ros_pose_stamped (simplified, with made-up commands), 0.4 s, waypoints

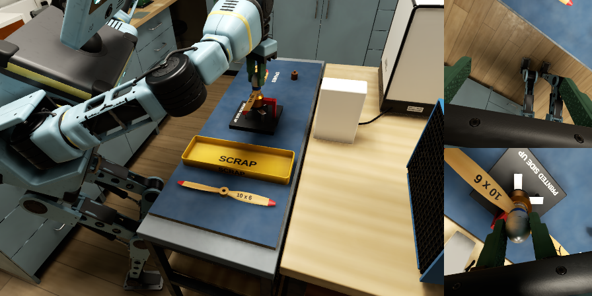R 579 2 153, 0 0 -100, -60 80 0, 28. L 482 298 273, 0 0 -100, 0 -100 0, 110. Base. Camera 502 -753 577, -4 74 -67, 100 -2 -9
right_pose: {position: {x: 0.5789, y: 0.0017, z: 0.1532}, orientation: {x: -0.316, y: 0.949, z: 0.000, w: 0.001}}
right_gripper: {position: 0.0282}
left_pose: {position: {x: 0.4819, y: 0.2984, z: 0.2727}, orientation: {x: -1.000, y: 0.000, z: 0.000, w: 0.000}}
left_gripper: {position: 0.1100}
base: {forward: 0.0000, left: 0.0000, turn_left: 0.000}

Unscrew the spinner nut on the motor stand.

right_pose: {position: {x: 0.5788, y: 0.0020, z: 0.1541}, orientation: {x: -0.385, y: 0.923, z: -0.003, w: 0.004}}
right_gripper: {position: 0.0000}
left_pose: {position: {x: 0.4816, y: 0.2983, z: 0.2728}, orientation: {x: -1.000, y: 0.000, z: 0.000, w: 0.000}}
